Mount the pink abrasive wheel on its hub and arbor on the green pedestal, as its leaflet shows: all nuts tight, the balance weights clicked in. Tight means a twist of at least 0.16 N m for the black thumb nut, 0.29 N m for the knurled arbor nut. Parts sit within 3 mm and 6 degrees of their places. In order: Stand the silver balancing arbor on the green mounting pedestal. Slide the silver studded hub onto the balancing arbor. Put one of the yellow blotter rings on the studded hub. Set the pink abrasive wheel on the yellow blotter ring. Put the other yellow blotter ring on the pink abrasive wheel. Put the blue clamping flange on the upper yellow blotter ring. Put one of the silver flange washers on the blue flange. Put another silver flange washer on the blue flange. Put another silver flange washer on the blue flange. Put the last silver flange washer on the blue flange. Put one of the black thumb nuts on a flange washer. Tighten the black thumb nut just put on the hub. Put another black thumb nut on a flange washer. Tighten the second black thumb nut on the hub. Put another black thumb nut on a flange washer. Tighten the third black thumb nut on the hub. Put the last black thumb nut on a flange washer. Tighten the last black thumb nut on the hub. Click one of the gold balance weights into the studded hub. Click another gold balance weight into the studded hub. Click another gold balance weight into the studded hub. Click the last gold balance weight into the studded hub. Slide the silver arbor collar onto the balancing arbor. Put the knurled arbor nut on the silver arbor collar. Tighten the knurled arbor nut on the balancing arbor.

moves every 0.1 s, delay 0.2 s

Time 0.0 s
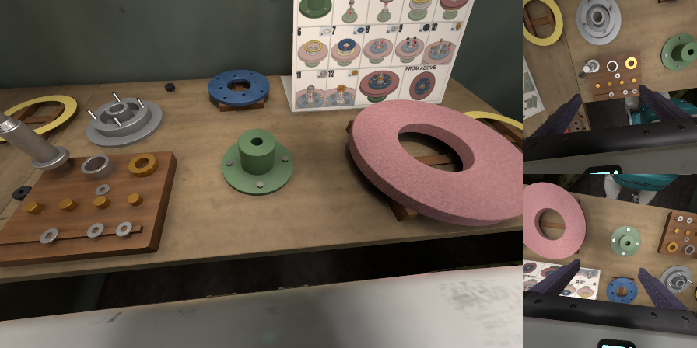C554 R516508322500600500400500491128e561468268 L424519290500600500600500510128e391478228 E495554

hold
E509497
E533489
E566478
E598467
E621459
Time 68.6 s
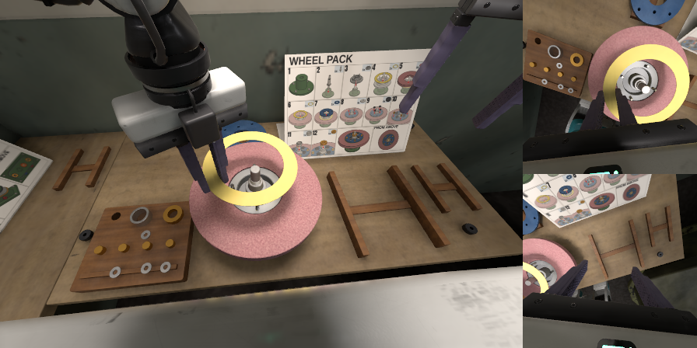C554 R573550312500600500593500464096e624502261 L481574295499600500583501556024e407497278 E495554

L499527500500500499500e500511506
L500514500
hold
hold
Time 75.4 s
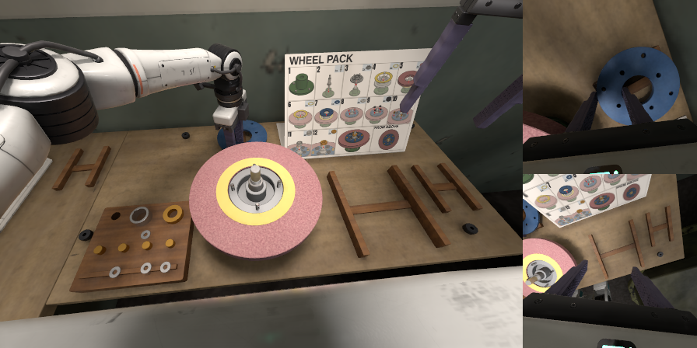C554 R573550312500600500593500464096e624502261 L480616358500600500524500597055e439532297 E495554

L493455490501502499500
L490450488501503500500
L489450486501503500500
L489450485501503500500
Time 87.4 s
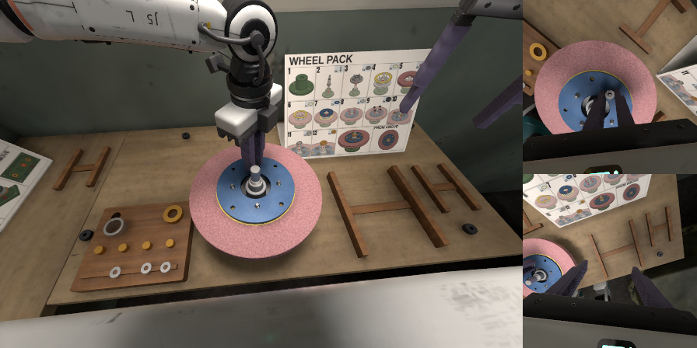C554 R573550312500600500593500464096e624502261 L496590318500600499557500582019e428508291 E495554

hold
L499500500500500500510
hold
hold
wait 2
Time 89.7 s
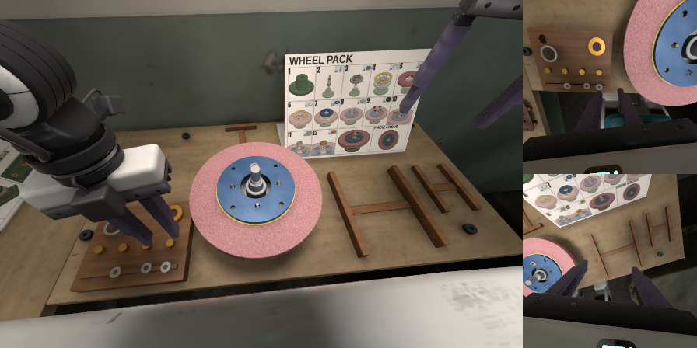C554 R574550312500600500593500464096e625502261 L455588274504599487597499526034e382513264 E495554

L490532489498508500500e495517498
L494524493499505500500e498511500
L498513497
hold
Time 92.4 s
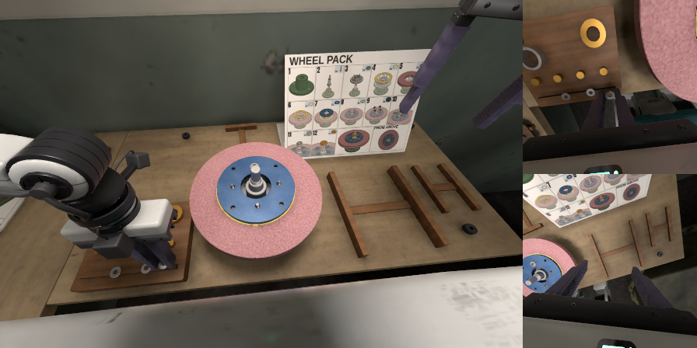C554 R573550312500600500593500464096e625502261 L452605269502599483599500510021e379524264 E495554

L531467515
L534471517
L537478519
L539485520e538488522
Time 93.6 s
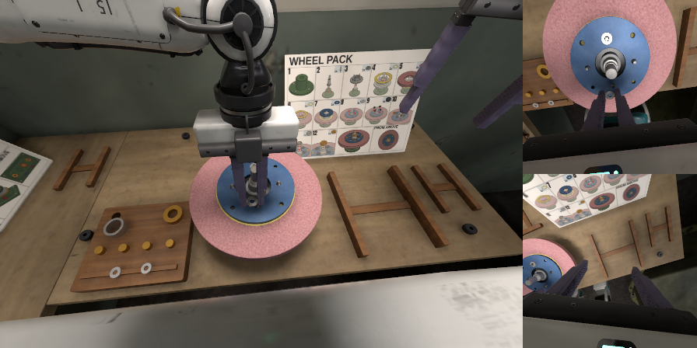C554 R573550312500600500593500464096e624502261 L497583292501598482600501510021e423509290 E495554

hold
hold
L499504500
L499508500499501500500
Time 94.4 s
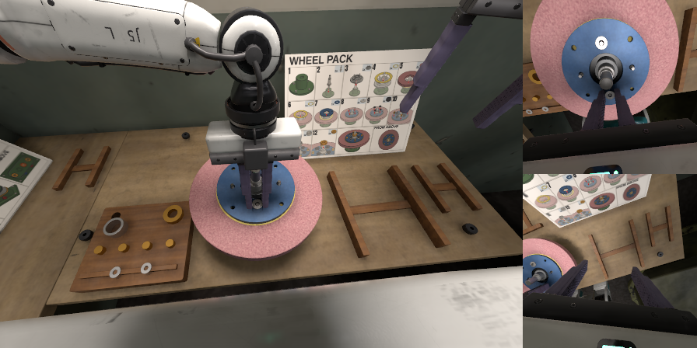C554 R573550312500600500593500464096e624502260 L499589293502598482600500509021e425512292 E495554

hold
L500500500500500500510
hold
hold
hold
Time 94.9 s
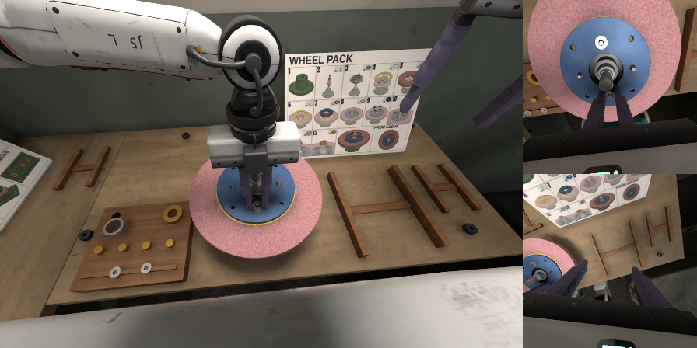C554 R573550312500600500593500464096e624502260 L499590293502598482600500509021e425512292 E495554

hold
hold
L500488500
L500475500
L499464501
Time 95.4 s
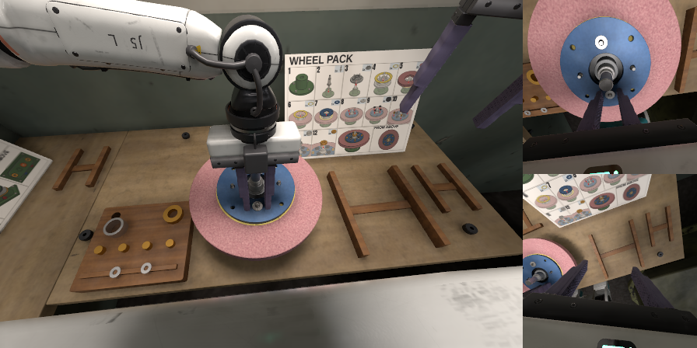C554 R573550312500600500593500464096e624502260 L499590292502598482600500509031e425512292 E495554

L499458501
L500463500e501482493
L500474500e502486494
L500487500
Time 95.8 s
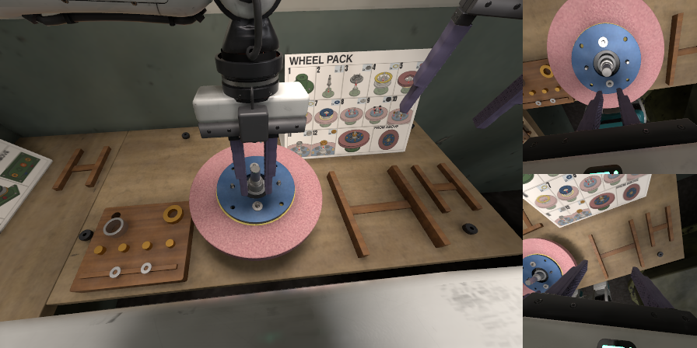C554 R573550312500600500593500464096e624502261 L499573293502598483600499509031e424506289 E495554

hold
L500500500
hold
B499500500
B491500497
B476500493
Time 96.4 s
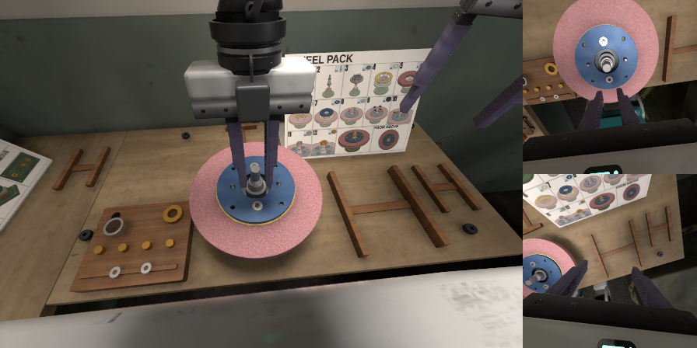C554 R573550312500600500593500464096e624502261 L499568293502598482600500509031e424503288 E495554

B461500490
B452501488
B452501487
B459500489
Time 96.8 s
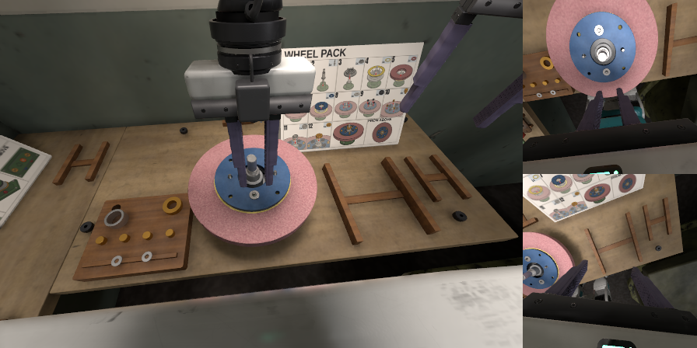C554 R573550312500600500593500464096e624502260 L499568293502598482600500509031e424503287 E495554

B471500492
B487500496
hold
hold
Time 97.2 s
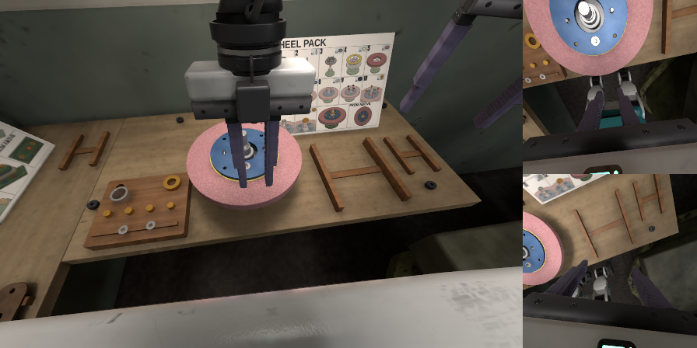C554 R573550312500600501593500464096e624502261 L499568293502598483600500509031e424503288 E495554

hold
hold
hold
hold
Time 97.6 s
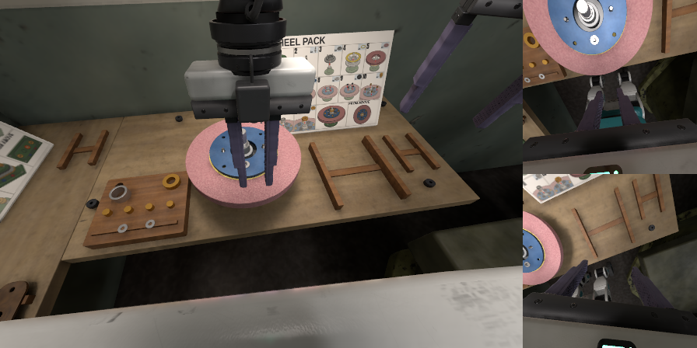C554 R573550312500600500593500464096e624502260 L499568293502598482600500509031e424503287 E495554

hold
hold
L490505499501494501503
L478511499501486501500
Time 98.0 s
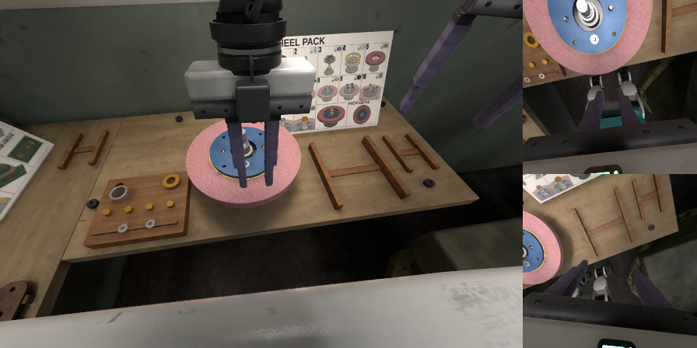C554 R573550312500600500593500464096e624502260 L499568293502598482600500509031e424503288 E495554

L467517500502480501500
L459521500502476502500
L456521499502474503500e459502480
L456521499503473503500e461501477
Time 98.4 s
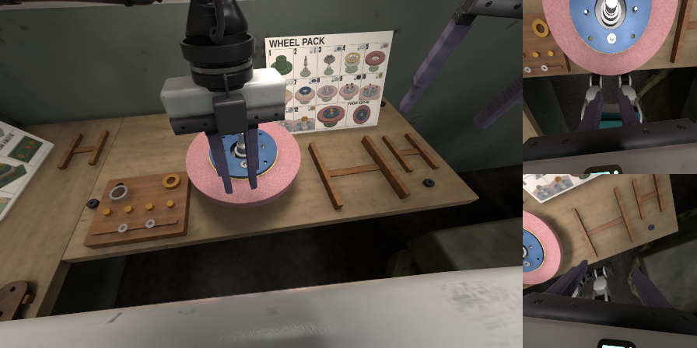C554 R573550312500600500593500464096e624502260 L490573292504599485596501528031e415503285 E495554

L456522499503473503500e462505476
L455522499502474503500e464508475
L455522499502474503500
L456522499503473504500
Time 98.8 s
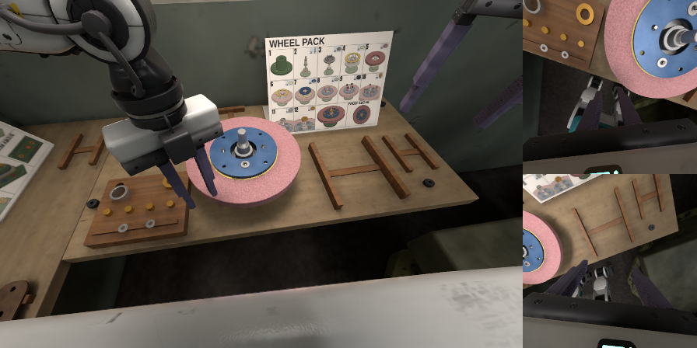C554 R573550312500600500593500464096e624502261 L470583292505599491576502565034e396506275 E495554

L457522499503474504500
L458522499502475503500
L460523499502477503500
L465524499502480503500e483513477
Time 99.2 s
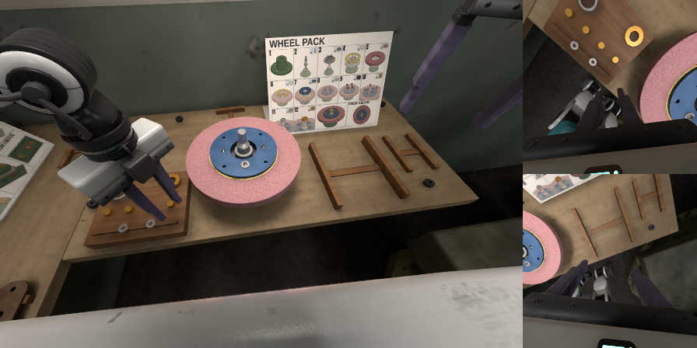C554 R573550312500600500593500464096e625502260 L450593292503600496544502590034e381511263 E495554

L475522500502485502500
L485518500501491501500
L493511500500496501500
L498503500
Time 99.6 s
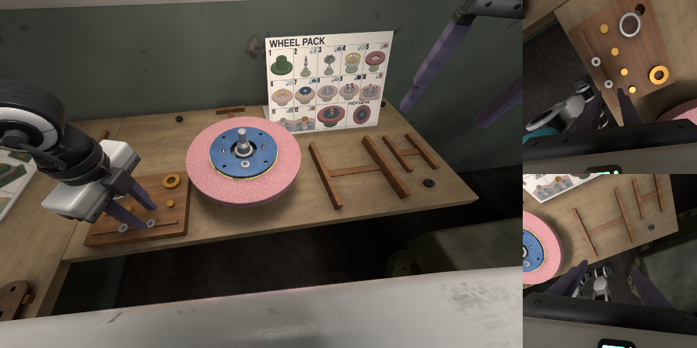C554 R573550312500600500593500464096e625502261 L435603291501600500514500599034e373518252 E495554

hold
hold
L499507501
L499515501
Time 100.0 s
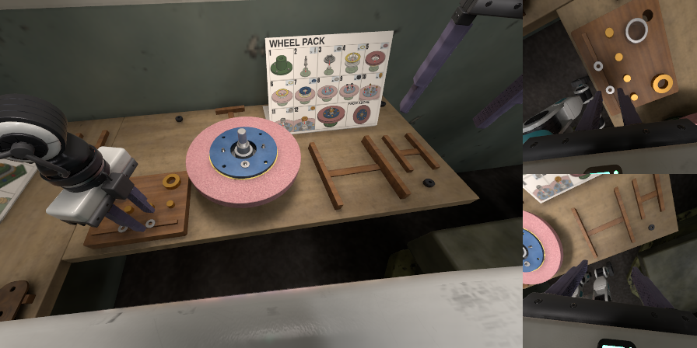C554 R573550312500600500593500464096e624502261 L433606291500600500510500599034e372519251 E495554

L500517501
L500514501
L500508500501500501500
hold
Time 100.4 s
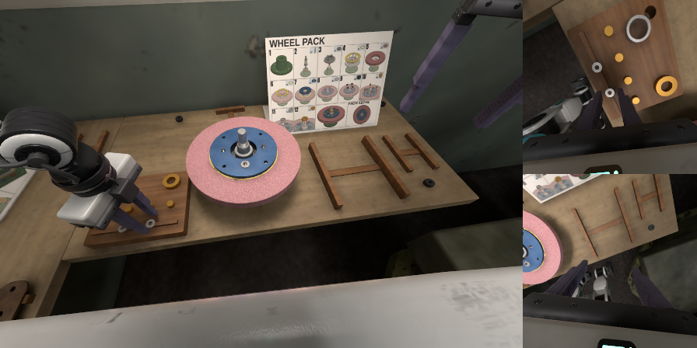C554 R573550312500600500593500464096e624502260 L433611291500600500511500599034e373521253 E495554

L500500500500500500500
L499499500500500500466
hold
L500500500
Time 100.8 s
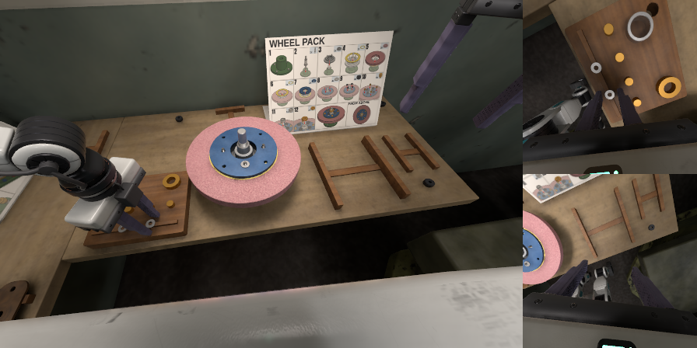C554 R573550312500600500593500464096e624502261 L433613291499600500511500599034e373522254 E495554

hold
hold
hold
hold
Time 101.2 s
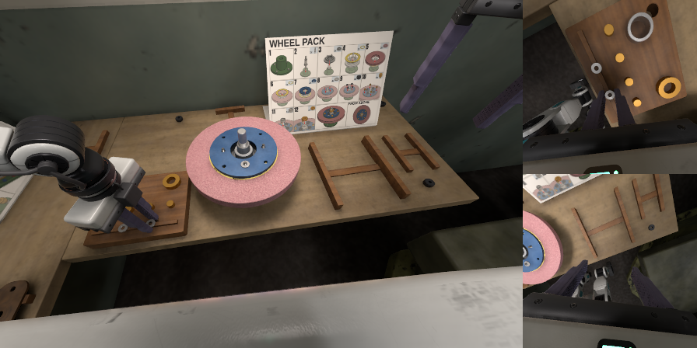C554 R573550312500600500593500464096e624502261 L433613291499600500511500599020e373522254 E495554

hold
hold
L500500501
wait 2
L502489503
L506478506
L513471511500499500500e510482510
L519467518e517476518
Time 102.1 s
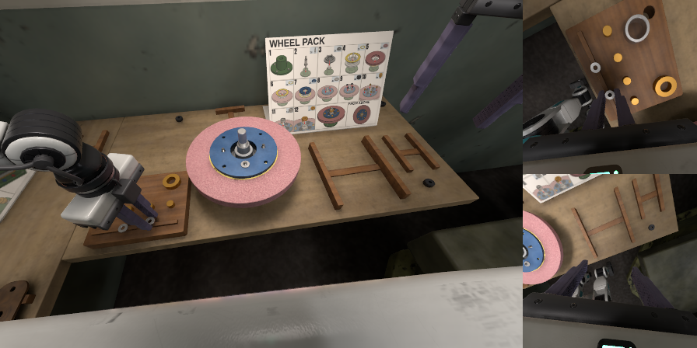C554 R573550312500600500593500464096e625502260 L434610292499600501511499599020e373521253 E495554

L524466522499499500500e521478523
L527468524499498500500
L528470526
L529472527501499500500
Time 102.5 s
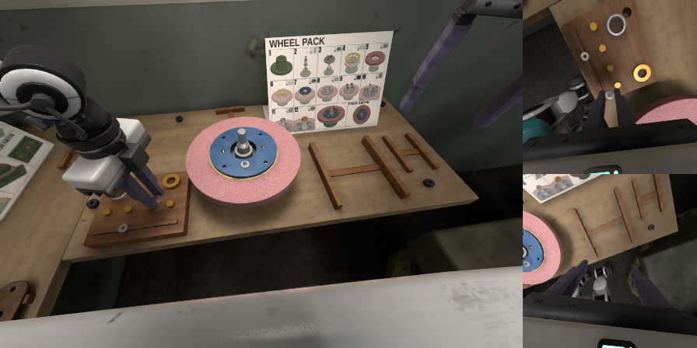C554 R573550312500600500593500464096e624502261 L443595301499600500509500600020e380512261 E495554

L531477528501498500500
L532482530
L534488531500498500500
L535494532e538496524
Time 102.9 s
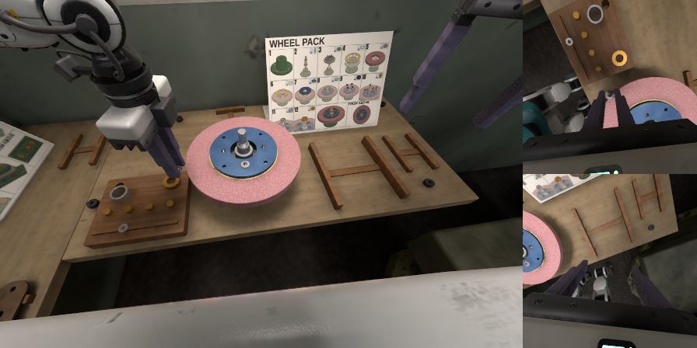C554 R573550312500600500593500464096e624502261 L456584313499600500506500600020e392506272 E495554

L534501531501499499500e537499521
L531506529502499499500
L522511521502499500500
L512513513501499500500
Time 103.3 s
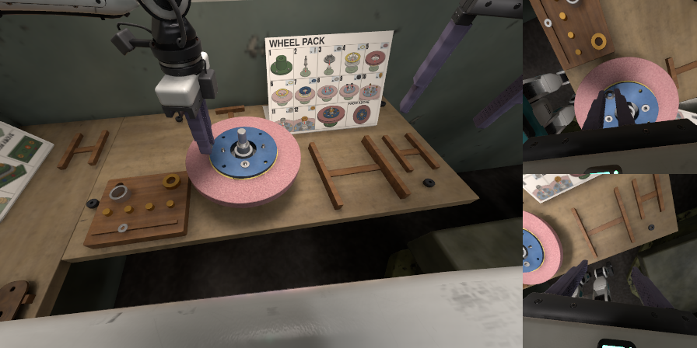C554 R573550312500600500593500464096e624502261 L471581327499600499504501600020e409504283 E495554

L504510506
hold
hold
hold
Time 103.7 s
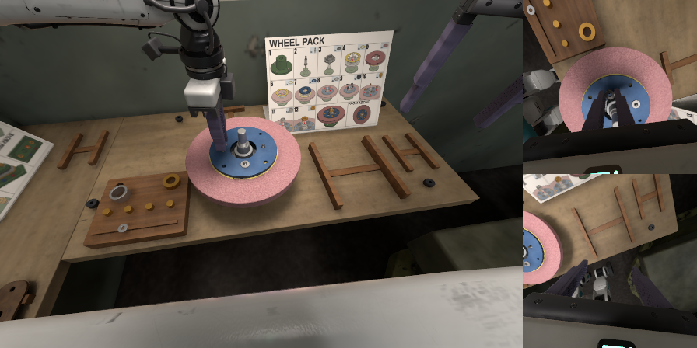C554 R573550312500600500593500464096e624502260 L476586332499600500503500600020e417507288 E495554

L500504500
L500509500
L499511500
L499510500
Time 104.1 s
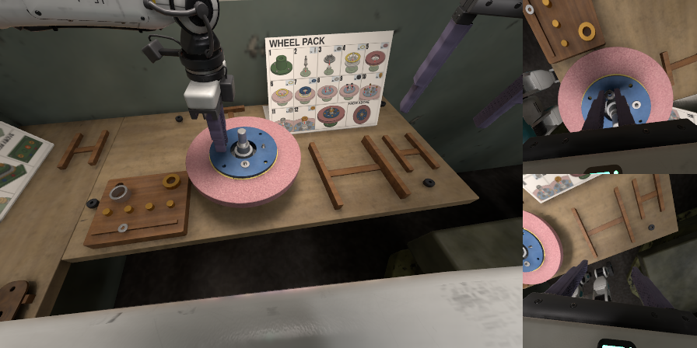C554 R573550312500600500593500464096e624502261 L476587332499600500503500600020e417507288 E495554

L500506500
L500502500
hold
hold
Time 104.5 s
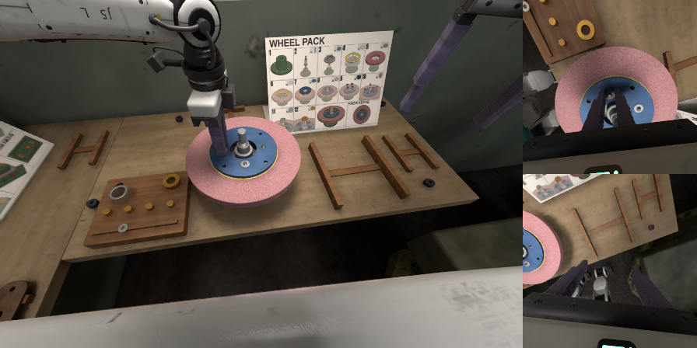C554 R573550312500600500593500464096e624502261 L476590332499600500503500600020e417509288 E495554

L500500500500500499510
hold
L500500500500500500500
hold
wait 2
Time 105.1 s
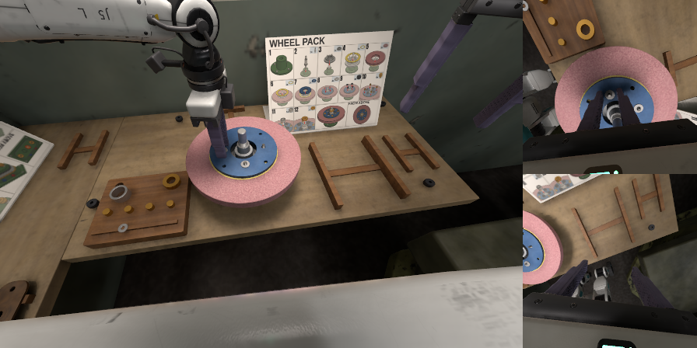C554 R573550312500600500593500464096e624502261 L476590332500600500503500600030e417509288 E495554

L499489500
L496479497500500500504
L484479488500501500500
L471486479
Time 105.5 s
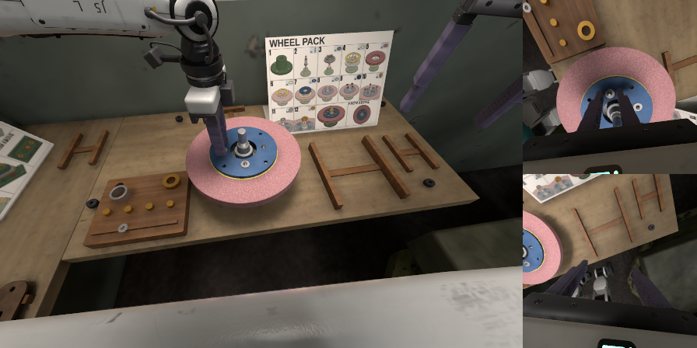C554 R573550312500600500593500464096e624502260 L476587331500600500503500600030e416508288 E495554

L463495474500501500500
L461504472e462498476
L462510472499502500500e464502475
L462513472
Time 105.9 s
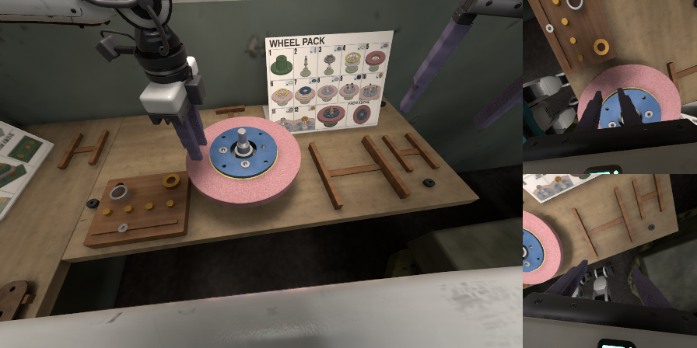C554 R573550312500600500593500464096e625502261 L463583322500600501504499600034e404505280 E495554

L462515473499501501500
L463515473499501501500
L463516473499502500500
L463516473
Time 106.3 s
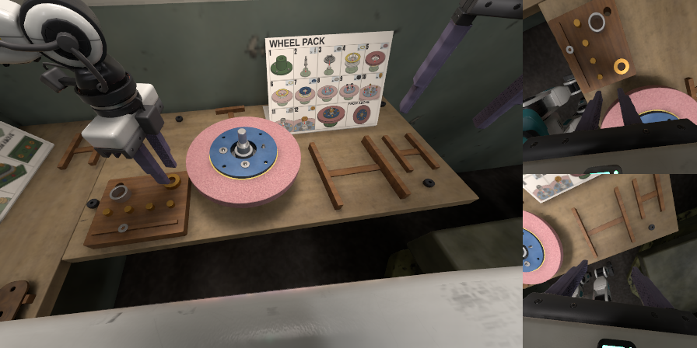C554 R573550312500600500593500464096e625502260 L446589310500600501507499600034e387508268 E495554

L463516473499501501500e474517464
L465516475500501501500e478517463
L468518477500501500500e481520463
L471520479499501500500
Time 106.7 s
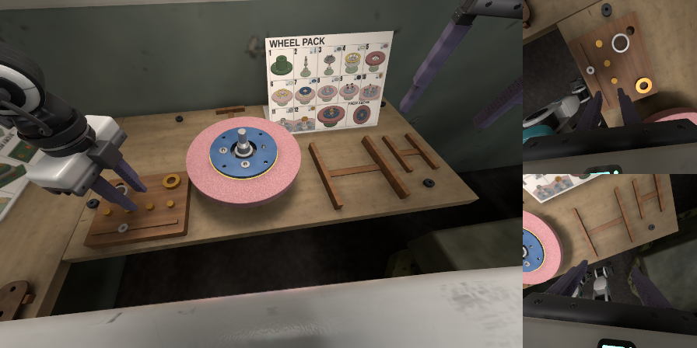C554 R573550312500600500593500464096e625502260 L429596297500600501509499600034e374516252 E495554

L479519484499501501500
L487516490
L494509496
hold
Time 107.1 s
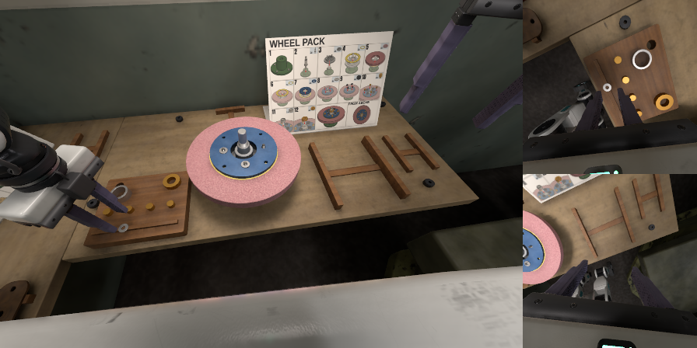C554 R574550312500600500593500464096e625502261 L418604289500600500510500599034e367525237 E495554

hold
L500500500
L500501500
L500508500
L500515500
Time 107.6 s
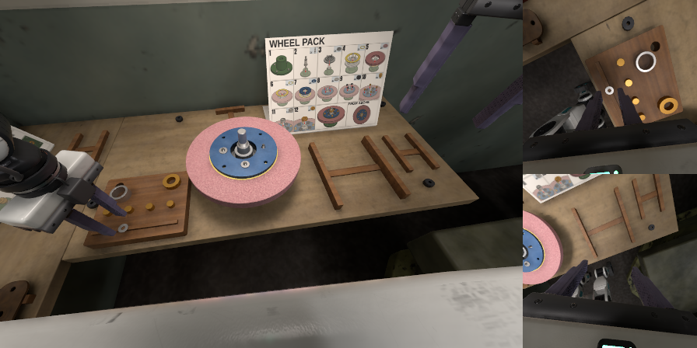C554 R573550312500600500593500464096e624502261 L417606289500600500510500599034e366526236 E495554

L500516500e499507501
L500514499e500510502
L501508500
hold
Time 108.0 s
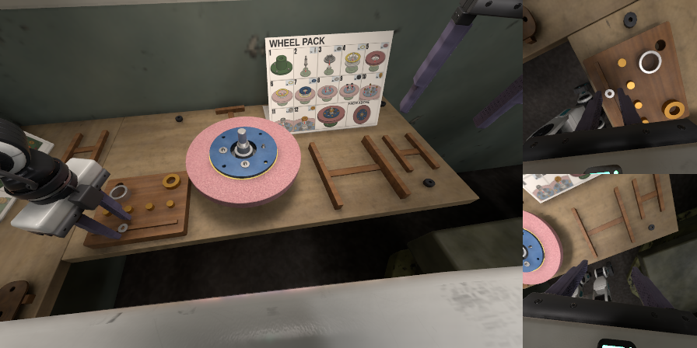C554 R573550312500600500593500464096e624502260 L417612288500600500510500599034e366528236 E495554

L500500500
L500500500500500499466
L500500500
hold
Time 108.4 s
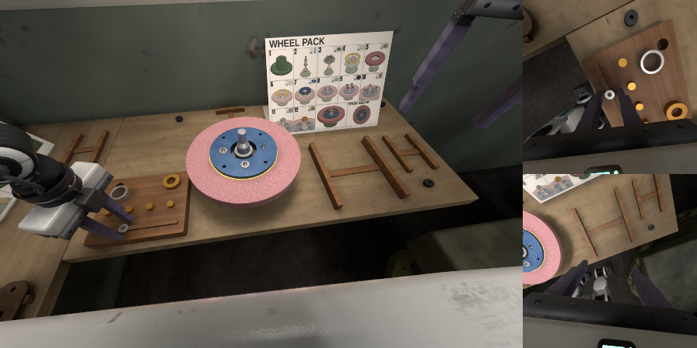C554 R573550312500600500593500464096e624502261 L417613288500600500510500599034e366530237 E495554

hold
hold
hold
hold
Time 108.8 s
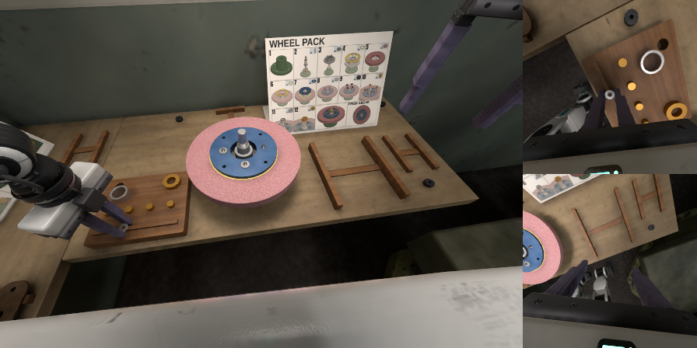C554 R573550312500600500593500464096e624502261 L417613289500600500510500599020e366530236 E495554

hold
L505489501
L512478503
L525474507
L537474510
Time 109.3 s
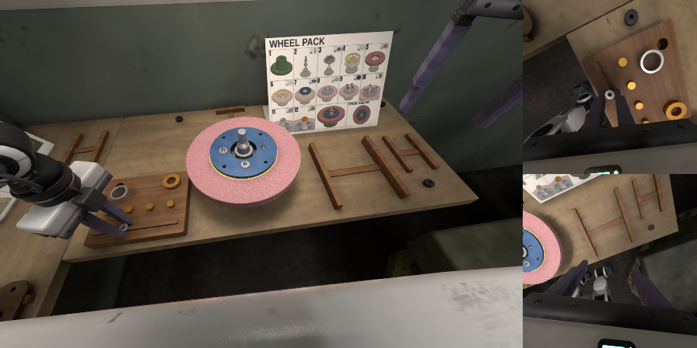C554 R574550312500600500593500464096e625502260 L418611289501600500510500599020e366529237 E495554

L543475512500499500500
L545477512e526475542
L546479512500499499500e530474540
L546479512500499499500
